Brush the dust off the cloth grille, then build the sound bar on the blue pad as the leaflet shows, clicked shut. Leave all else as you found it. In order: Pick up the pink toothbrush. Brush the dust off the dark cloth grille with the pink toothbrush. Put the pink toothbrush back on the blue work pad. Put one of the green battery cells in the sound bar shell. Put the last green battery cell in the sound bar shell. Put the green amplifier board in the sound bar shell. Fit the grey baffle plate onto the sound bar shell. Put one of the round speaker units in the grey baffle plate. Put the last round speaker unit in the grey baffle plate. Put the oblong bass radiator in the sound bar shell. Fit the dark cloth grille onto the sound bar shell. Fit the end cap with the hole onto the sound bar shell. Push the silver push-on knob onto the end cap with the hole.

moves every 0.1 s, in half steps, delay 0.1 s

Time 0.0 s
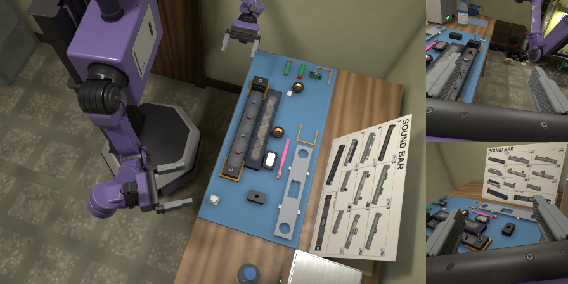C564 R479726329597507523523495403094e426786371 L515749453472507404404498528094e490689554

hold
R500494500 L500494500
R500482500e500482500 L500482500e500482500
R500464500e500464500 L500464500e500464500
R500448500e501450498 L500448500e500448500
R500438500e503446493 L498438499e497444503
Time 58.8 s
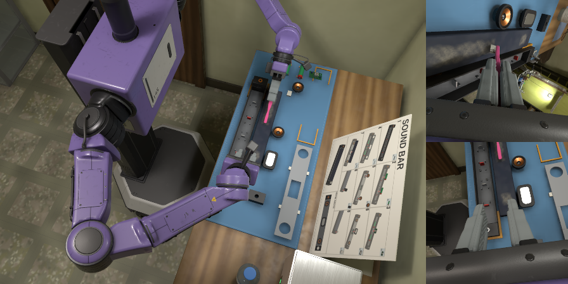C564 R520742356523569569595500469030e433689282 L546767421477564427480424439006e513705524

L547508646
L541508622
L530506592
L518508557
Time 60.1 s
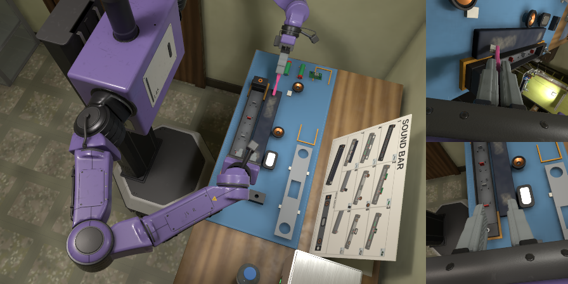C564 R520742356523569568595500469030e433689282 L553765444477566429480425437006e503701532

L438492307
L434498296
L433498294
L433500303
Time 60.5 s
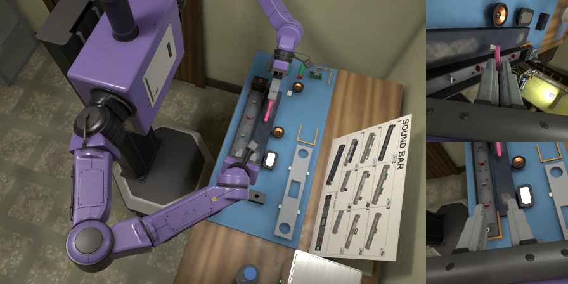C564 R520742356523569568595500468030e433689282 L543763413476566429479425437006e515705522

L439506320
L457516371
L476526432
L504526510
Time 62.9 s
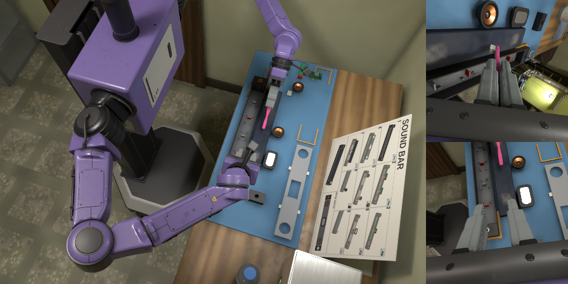C564 R520742356523569568595500469030e433689282 L541763405476566429479425437006e518707518

L452514353
L475522423
L496528494
L521522565
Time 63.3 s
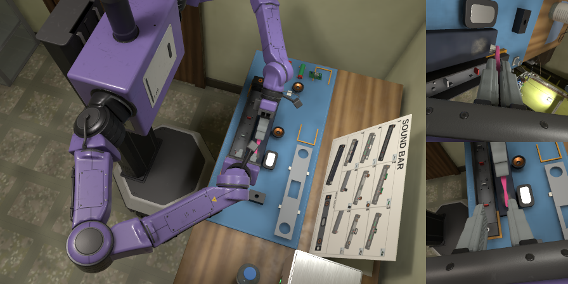C564 R520742356523569568595500468030e433689282 L532765379476566429479425437006e529710499

L536514609
L546510637
L548508647
L550508650
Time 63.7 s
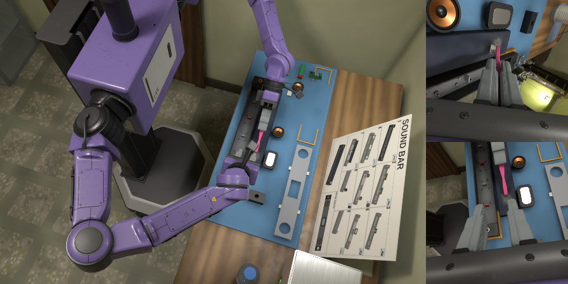C564 R520742356523569568595500469030e433689282 L536767393476564427480423439006e523711510

L551508652
L550510654
L550510654
L551508652
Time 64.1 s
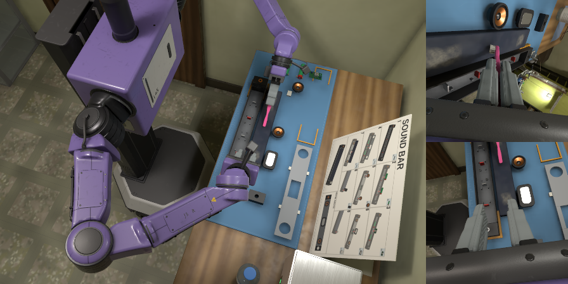C564 R520742356523569569595500468030e433689282 L544767417476564427480423439007e513706524

L548508647
L541508622
L532508593
L517506554
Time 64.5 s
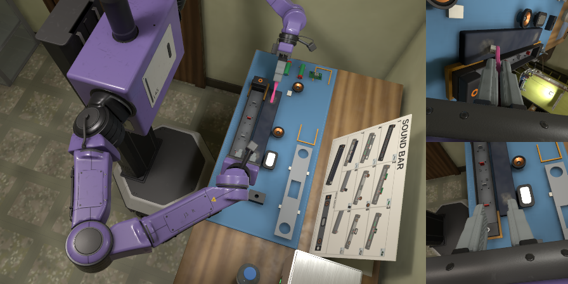C564 R520742356523569569595500469030e433689282 L552767441476564427480423440006e504702531

L508508527
hold
hold
hold
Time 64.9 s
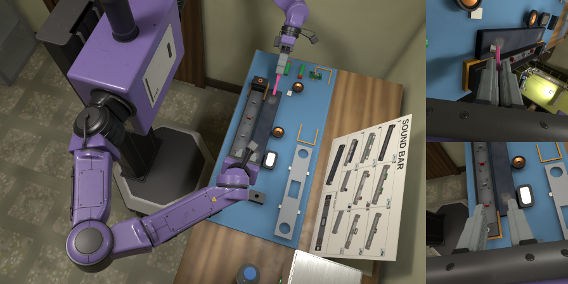C564 R520742356523569568595500469030e433689282 L554767447476564427480423439006e503702532

L499494497
L493484480
L478476431
L462476377
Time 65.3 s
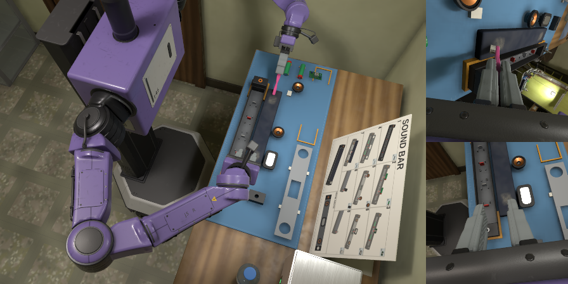C564 R520742356523569568595500469030e433689282 L554766446477566428480425437006e503701532

L446484329e555528455
L438492307e571534436
L434496296e585536412
L433498294e592532390
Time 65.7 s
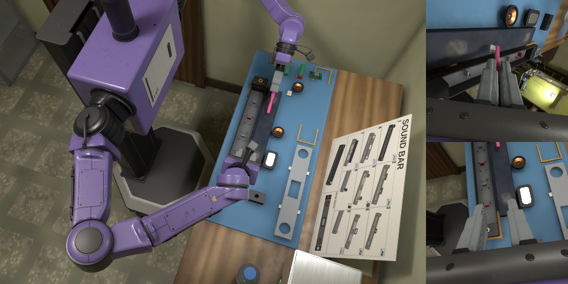C564 R520742356523569568595500469030e433689282 L546764421476567429479425437006e511705525

L434500301e587532376
L440506318
L457516371
L477528435
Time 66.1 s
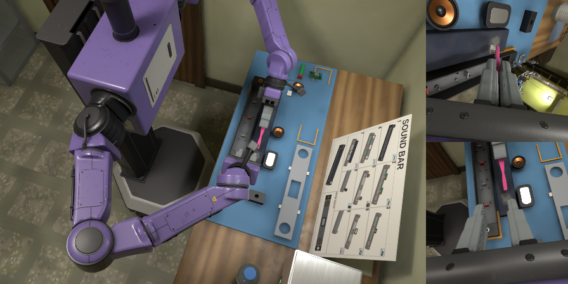C564 R520742356523569568595500469030e433689282 L535764387476566429479425437006e526710505

L504526512
L524522574
L537514616
L545512639
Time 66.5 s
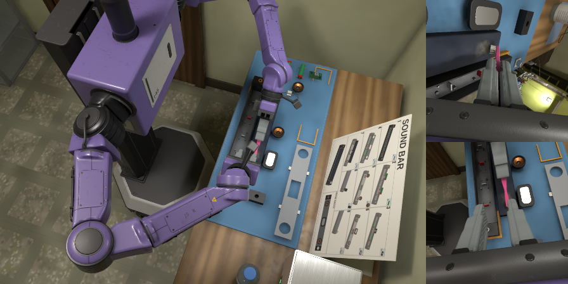C564 R520742356523569569595500469030e433689282 L533767382477565428479424438006e527712502

L550512650
L551510652
L549508651
L549508651
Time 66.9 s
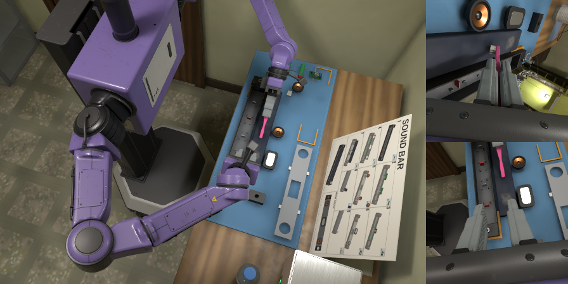C564 R520742356523569568595500469030e433689282 L541767406476563426480423440006e517709518

L552510655
L550506654
L548502647
L541496629
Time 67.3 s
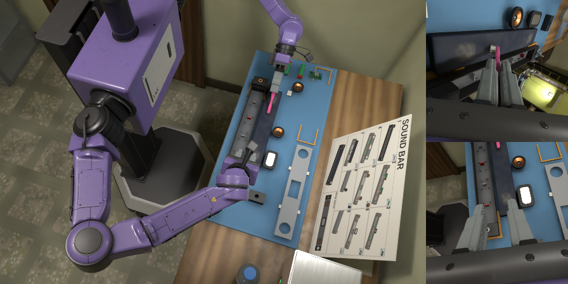C564 R520742356523569569595500468030e433689282 L549767430476564427480423440006e508704528

L521484565
L495476485
L468476397
L449486337e551526460
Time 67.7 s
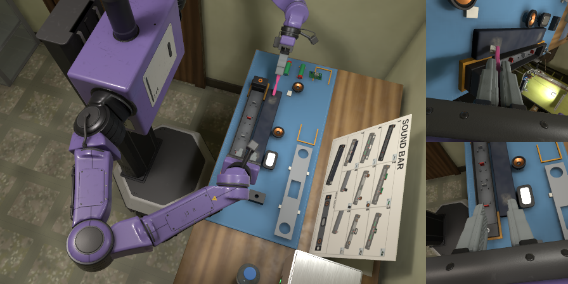C564 R520742356523569568595500469030e433689282 L553765444477566428480425437006e503701532

L437494304
L434498294
L433496294
L433498298
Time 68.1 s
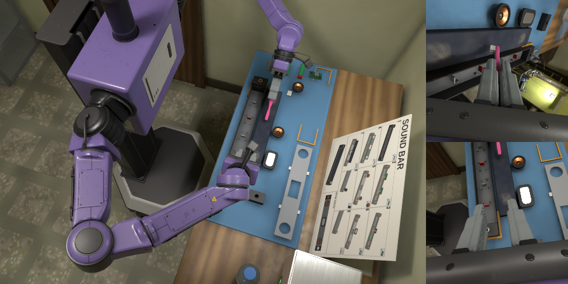C564 R520742356523569568595500468030e433689282 L543764414476566429479425437006e514706522

L437504319
L452514353
L473524422
L499528493
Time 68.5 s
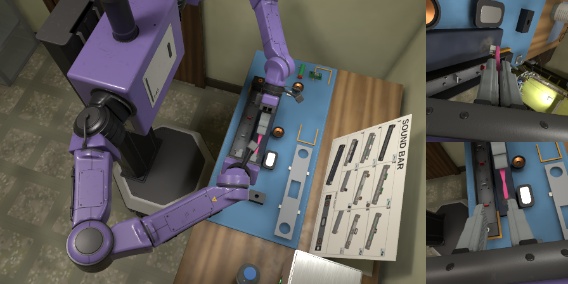C564 R520742356523569568595500468030e433689282 L533765382476566429479425437006e528710501

L521522565
L536514609
L546510637
L548510649
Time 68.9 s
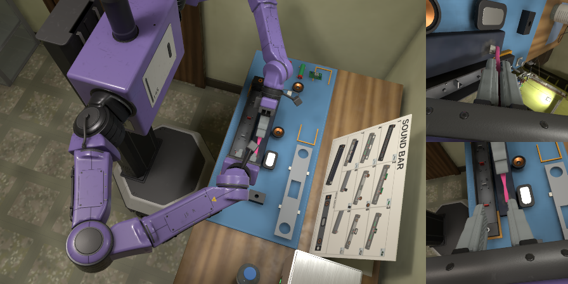C564 R520742356523569568595500469030e433689282 L534767386476564427480423439006e526712505

L551510652
L551510652
L551510652
L550508654
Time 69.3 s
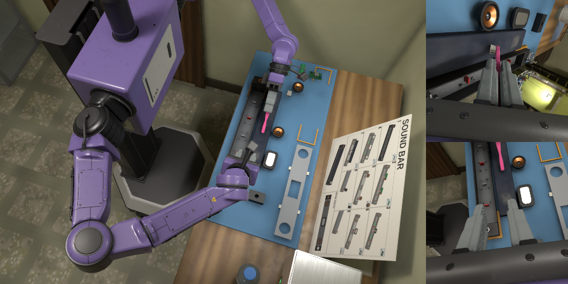C564 R520742356523569569595500468030e433689282 L542768410476563426480422440007e515708521

L550508654
L547508646
L539508622
L529510594
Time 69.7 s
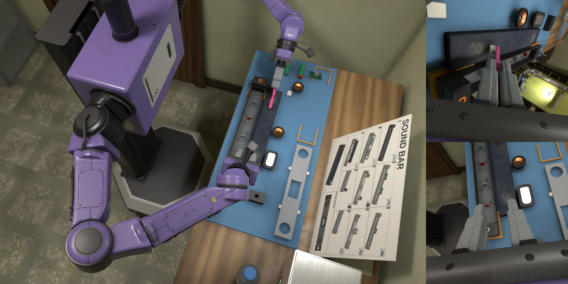C564 R520742356523569569595500468030e433689282 L550767435476564427480423439006e506703530

L519508555
hold
hold
hold
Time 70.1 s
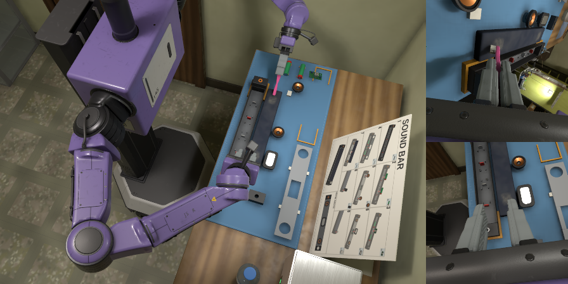C564 R520742356523569568595500469030e433689282 L554768446476563426480422440006e503702532

hold
L498496499
L493484480
L478476431e509506493
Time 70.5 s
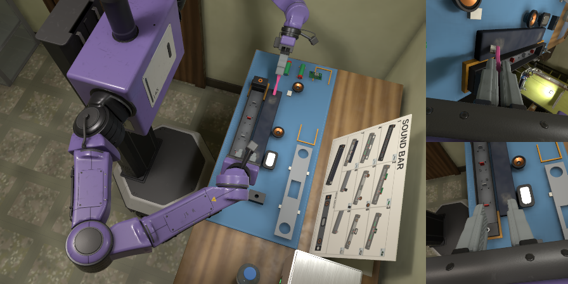C564 R520742356523569568595500469030e433689282 L554768446476564427480423439006e503702532

L462474377
L445484331
L438492307
L434496296
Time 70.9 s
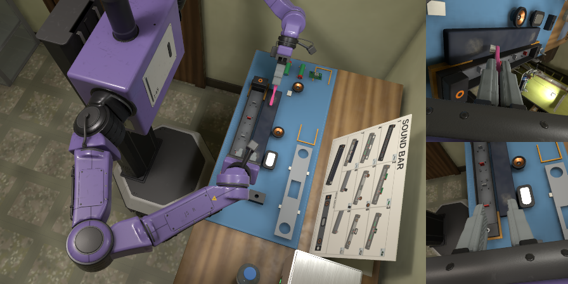C564 R520742356523569568595500469030e433689282 L548764429476566429479425437006e508704528

L432498295e589536392
L434500301e584536377
L439506320
L457516371
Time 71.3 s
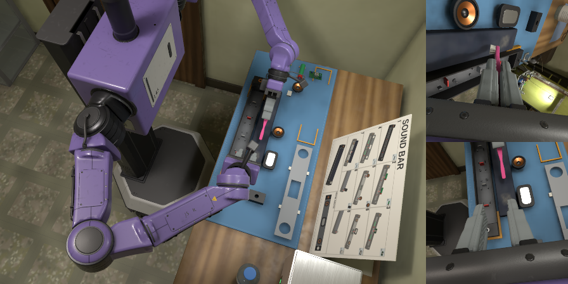C564 R520742356523569568595500469030e433689282 L537764394476566429479425437006e523710511

L478524433
L504526512
L525520573
L539512617
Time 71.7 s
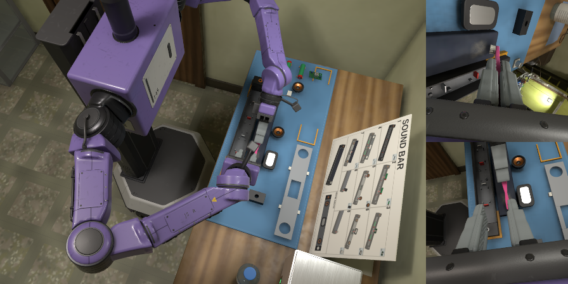C564 R520742356523569569595500469030e433689282 L532767379476566428479425438006e529713499

L545510639
L548510649
L549510651
L549510651
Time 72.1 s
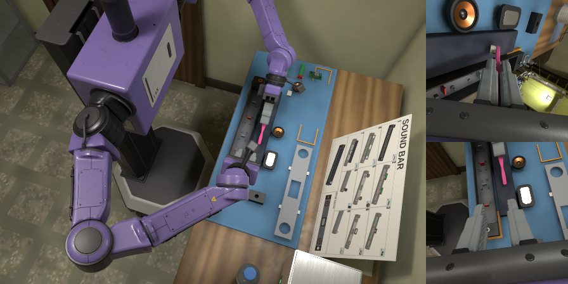C564 R520742356523569569595500468030e433689282 L538768399477564427480423439006e520711514

L551508652
L550510654
L551508652
L547502646
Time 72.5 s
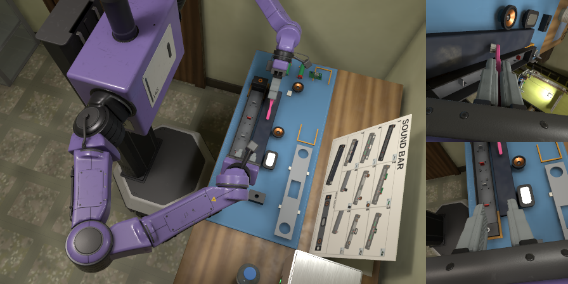C564 R520742356523569569595500468030e433689282 L547768424476564427480423440006e510706526

L541494627
L520482562
L495472485
L467476396
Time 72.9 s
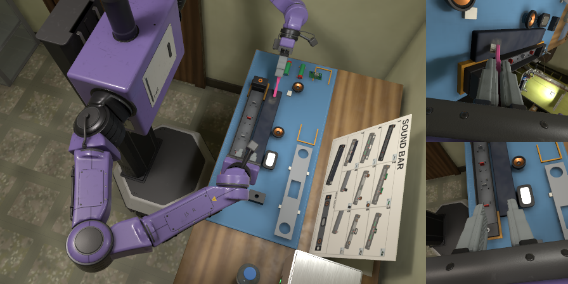C564 R520742356523569568595500469030e433689282 L553767445477565428480424438006e503702532

L448486336e551528458
L437496304
L434498294
L433498294
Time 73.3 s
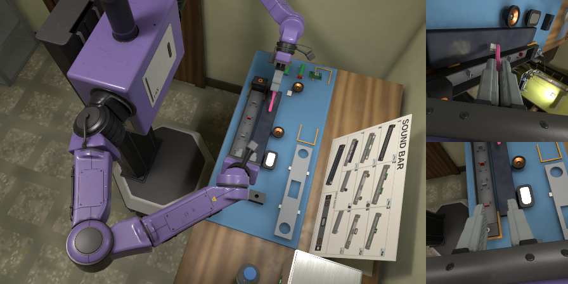C564 R520742356523569568595500469030e433689282 L546764422476567429479425437006e511705526

L434498296
L438506317
L451514355e553528390
L474522425
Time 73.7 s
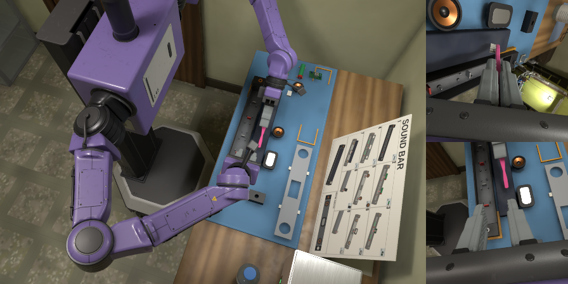C564 R520742356523569568595500469030e433689282 L535764388476566429479425437006e526711506

L496528494
L522522563
L534514609
L545512639
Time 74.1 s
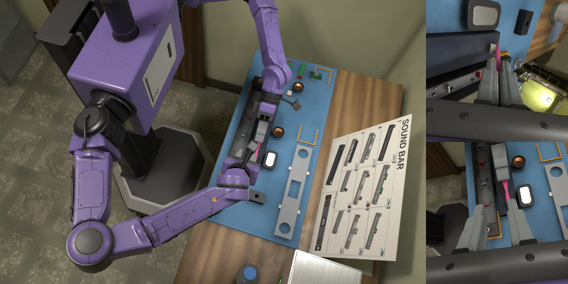C564 R520742356523569569595500469030e433689282 L532768381476564427480423439006e527714501

L548510649
L499502497502500501500
hold
hold
